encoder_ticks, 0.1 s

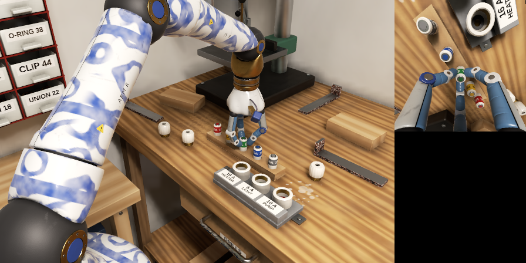R joints -9 48 -21 74 18 61 -112, 625 -27 932, 0 0 -100, -15 99 0, 16, tips 0 -15 146, 14 8 146, -14 8 146. Torso joints 550. Base. Camera -102 -328 1445, 73 44 -53, 50 -87 -4
1941,2594,1812,2891,2248,2745,770,16,0,-15,146,14,8,146,-14,8,146,550,0,0,2048

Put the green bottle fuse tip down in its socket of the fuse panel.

1941,2580,1811,2881,2241,2768,775,1,0,-6,142,3,2,140,-2,2,140,550,0,0,2048
